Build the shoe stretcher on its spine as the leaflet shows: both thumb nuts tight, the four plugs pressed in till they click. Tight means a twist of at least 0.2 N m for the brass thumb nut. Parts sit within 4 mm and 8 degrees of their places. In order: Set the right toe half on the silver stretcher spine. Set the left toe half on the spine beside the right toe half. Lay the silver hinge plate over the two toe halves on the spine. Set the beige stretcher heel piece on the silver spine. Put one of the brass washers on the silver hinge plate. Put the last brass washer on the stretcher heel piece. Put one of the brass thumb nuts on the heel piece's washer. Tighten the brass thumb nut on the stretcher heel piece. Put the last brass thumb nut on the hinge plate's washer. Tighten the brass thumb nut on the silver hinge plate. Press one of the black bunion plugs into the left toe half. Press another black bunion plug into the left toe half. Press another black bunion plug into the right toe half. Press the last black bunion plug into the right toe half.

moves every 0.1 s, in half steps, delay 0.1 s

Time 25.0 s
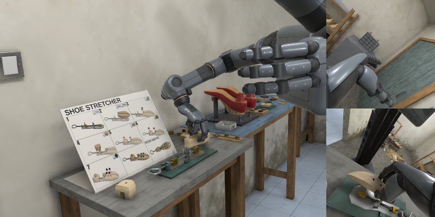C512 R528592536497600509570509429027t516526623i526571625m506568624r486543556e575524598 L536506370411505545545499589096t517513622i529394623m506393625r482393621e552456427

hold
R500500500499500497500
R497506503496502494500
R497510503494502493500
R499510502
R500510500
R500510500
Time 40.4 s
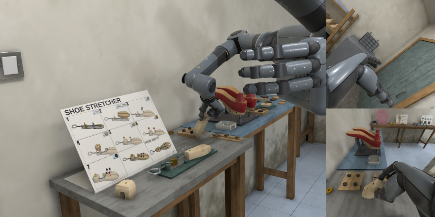C512 R545585578467586539586510550011t516526624i525562625m506545564r487542557e587504603 L536506370411505545545499589096t517513622i529394623m506393625r482393621e552456427

R518518484488500488500
R523526482484500487500
R524532480484502487500
R520530485488500488500
R516530487489500491500
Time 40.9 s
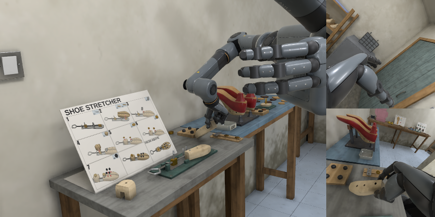C512 R551592573478594527588507548011t516526624i525562625m506545564r487542557e587506603 L536506370411505545545499589096t517513622i529394623m506393625r482393621e552456427

R517536486489500491500
R516538487491500492500t503509498i499492498r500501499
R511534490492500494500t503510497i499491497
R510532491493500495500t503511497i499490497
R508532492495500496500t502509498i499491497
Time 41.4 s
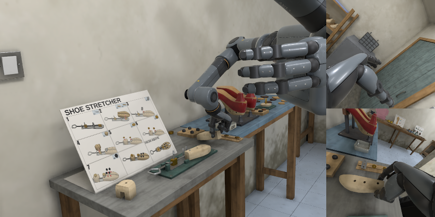C512 R555601569486597518588504547011t517526623i525563625m506545564r486543556e586512603 L536506370411505545545499589096t517513622i529394623m506393625r482393621e552456427

R507532494495500496500t502505499i499494498
R506530496t502504499i499495498m500500501r500499502
R505522498498500499500i499495499m500500502
R503510499m500500503r500499503
Rt502506499i500496499
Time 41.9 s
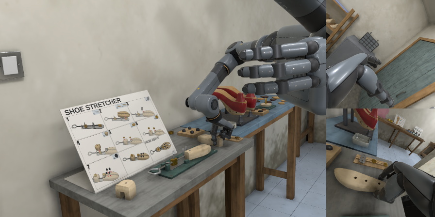C512 R557609568488598515588503547012t517525623i525563625m506545565r487542558e585517603 L536506370411505545545499589096t517513622i529394623m506393625r482393621e552456427

Rt501507499i499495498
Rt501508499i499494498
Rt501504499i500496499
R500500500t501500500i500499500
Rt500499500i500501500
Rt500498500i500502500
Rt500498500i500502500
Rt500497500i500503500
Rt500493500i501510500m500499503r500499502
Rt500495500i501509500m500499505r500499504
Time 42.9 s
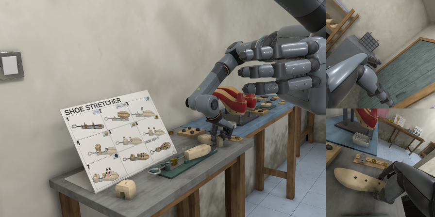C512 R557609568488598515588503547016t517522623i525565625m506545567r487542560e585517603 L536506370411505545545499589096t517513622i529394623m506393625r482393621e552456427

Rt500498500m500500505r500499505
Rm500500505r500499505
hold
hold
R500492500m500500501
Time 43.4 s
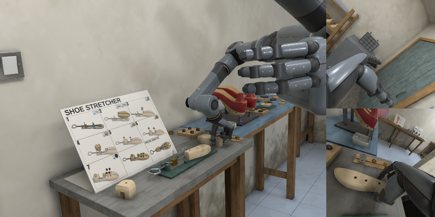C512 R557609568488598515588503547024t517518624i526574625m506544574r487540566e585517603 L536506370411505545545499589096t517513622i529394623m506393625r482393621e552456427

R500480500
R500464500
R500448500499498497500
R499444502496494494500
R499458502496494494500
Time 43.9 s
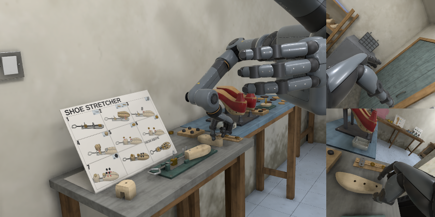C512 R556601568488598515588503548024t517519624i526574625m506544575r487540566e587512603 L536506370411505545545499589096t517513622i529394623m506393625r482393621e552456427

R492472508494492493500
R478480521491488490500
R470488529490488489500
R471496527491490492500
R475504522492490492500
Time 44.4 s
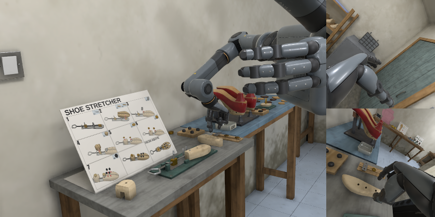C512 R553594572496600507583500555024t517519624i526574625m506544575r487540566e589506604 L536506370411505545545499589096t517513622i529394623m506393625r482393621e552456427

R479514519492490492500
R485516515494492493500
hold
R500502500500498500500
hold
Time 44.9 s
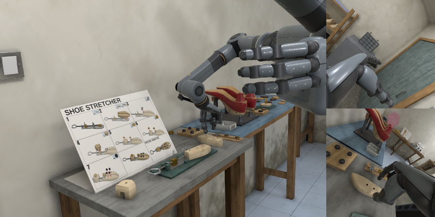C512 R548596576502600501579498561024t517519624i526574625m506544575r487540566e587507603 L536506370411505545545499589096t517513622i529394623m506393625r482393621e552456427

hold
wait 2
Rt500499500i500501500
Rt499493501i501508502m500501510
R500500500t499483501i501516501m500512531
Rt500474499i502526499m500541546
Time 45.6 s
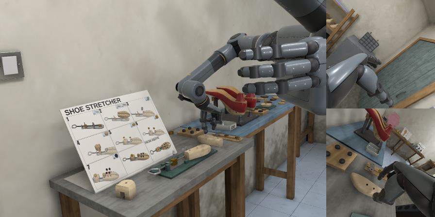C512 R548596576501600501579498562026t517517624i526576625m506544577r487540566e587507603 L536506370411505545545499589096t517513622i529394623m506393625r482393621e552456427

Rt500475497i502524497m500553539
Rm500550519
Rt500492498m500530503
Rm500514499
hold
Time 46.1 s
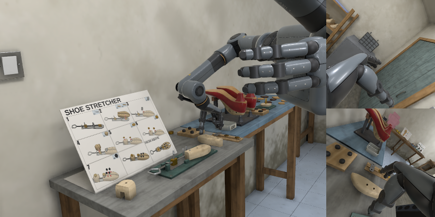C512 R548596576501600501579498562096t516488622i529606624m506601625r487540566e587507603 L536506370411505545545499589096t517513622i529394623m506393625r482393621e552456427

Rm500502500
hold
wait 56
R500506500t500507502i500499500m500498500
R500514500t500514502i499493501m500492500
R499518502t500518502i499489501m500488500
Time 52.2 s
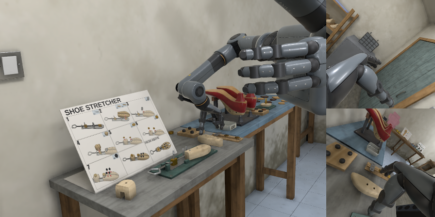C512 R548597576501600501579498562096t517490622i529605624m506606624r487540566e587508603 L536506370411505545545499589096t517513622i529394623m506393625r482393621e552456427

R499518502499500497500i499486500m500487500
R500520500t500511500i499488500m500488500
R500524500t500512500i499488500m500488500
R500532500500498500500t500508499i499488500m500488500e490512498
R500538500t500506500i499494500m500489500
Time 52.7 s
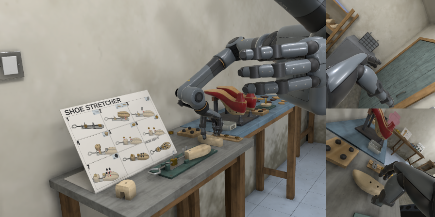C512 R548603576503600501579497562058t517512624i527585625m506587624r487540566e586512603 L536506370411505545545499589096t517513622i529394623m506393625r482393621e552456427

R500524500i500495500m500495500
R500508500t500501500i500499500m500499500
R500500500t501510499i500494500m500497499r500500499
Rt500503500i500496500m500496500r500500501
Rt500507500i499491500m500490500
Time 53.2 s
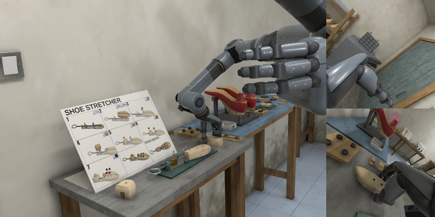C512 R548608576503600501578497562042t517519623i526577625m506578624r487540566e584514602 L536506370411505545545499589096t517513622i529394623m506393625r482393621e551456427

Rt499509500i499488500m500489500r500500501
Rt500510500i499489500m500488500
Rt500504499i500499499m500500499r500500499
Rt502514496i500496498m500497498r500500497
Rt503525492i499491497m500492496
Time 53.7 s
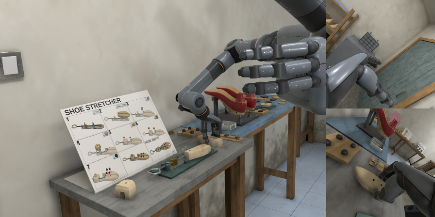C512 R548608576503600501578497562031t516523624i526570625m506570625r487540566e584514602 L536506370411505545545499589096t517513622i529394623m506393625r482393621e551456427

Rt503525492i499488497m500489496r500500497
Rt503526491i499484496m500486495r500500497
Rt503525492r500500497
Rr500500497
Rr500500497
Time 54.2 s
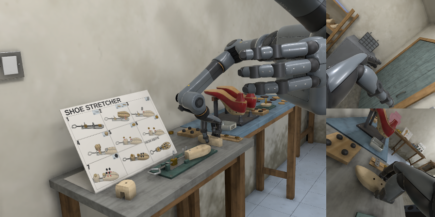C512 R548608576503600501578497562028t517526623i526570624m506570624r487540562e584514602 L536506370411505545545499589096t517513622i529394623m506393625r482393621e551456427

hold
R500494500m500487496r500501497
R500468500500502500500
R500440500500506500500
R499424497501522503500t503526491r500501499
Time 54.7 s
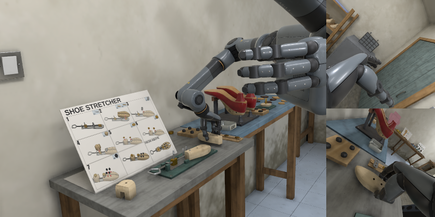C512 R548603576503600501579497561028t517526623i526570624m506569624r487541558e585512603 L536506370411505545545499589096t517513622i529394623m506393625r482393621e551456427

R498422495503538503500
R484438482502546505500
R470458468500548504500
R469478465501542503500
R471490470501532503500
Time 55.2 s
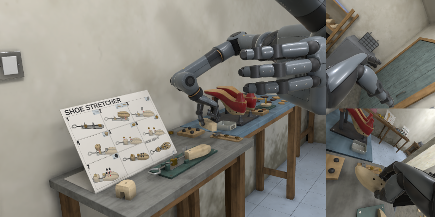C512 R544587571499600502596500529027t517526623i526570624m506569624r487542557e586506603 L536506370411505545545499589096t517513622i529394623m506393625r482393621e551456427

R476496474499524502500
R479496473499522502500
R468496462498530504500
R457498453498540504500
R452500449500544500500
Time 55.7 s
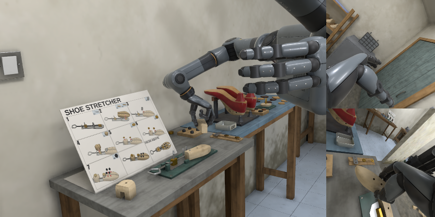C512 R536586562497600503600503501027t517526623i526570624m506569624r487542557e580512601 L536506370411505545545499589096t517513622i529394623m506393625r482393621e551456427

R452502449498542499500
R463502460498534499500
R475500472498526499500
R478502475498522499500
R474506474499526497500
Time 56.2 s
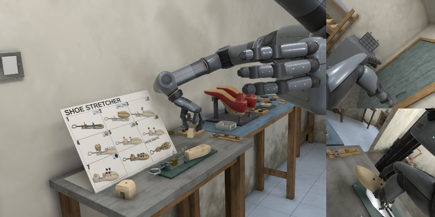C512 R525586551500600503595501468027t517526623i526570624m506569624r487542557e572520597 L536506370411505545545499589096t517513622i529394623m506393625r482393621e551456427

R472514468500532496500
R470518468500538496500
R479522478501532498500
R490520489500522500500
R497512497500512500500
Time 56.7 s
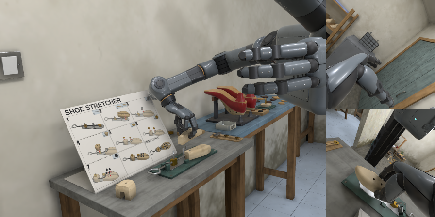C512 R519591544504600502582498442027t517526623i526570624m506569624r487542557e568526593 L536506370411505545545499589096t517513622i529394623m506393625r482393621e551456427

hold
hold
hold
hold
R502500501
hold
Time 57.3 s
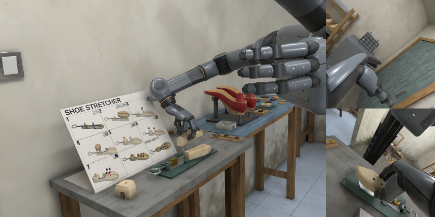C512 R518592544504600502580499439027t517526623i526570624m506569624r487542557e568526593 L536506370411505545545499589096t517513622i529394623m506393625r482393621e551456427

hold
hold
R498500499500496500500
R498504499500490500500
R498508499501490498500
R498508499501494498500
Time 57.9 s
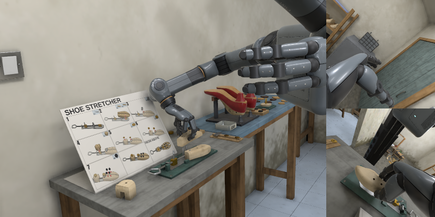C512 R518593544504600502582498442027t517526623i526570624m506569624r487542557e567527593 L536506370411505545545499589096t517513622i529394623m506393625r482393621e551456427

R499508497
R500510500
R502510501
R500510500
R500510500
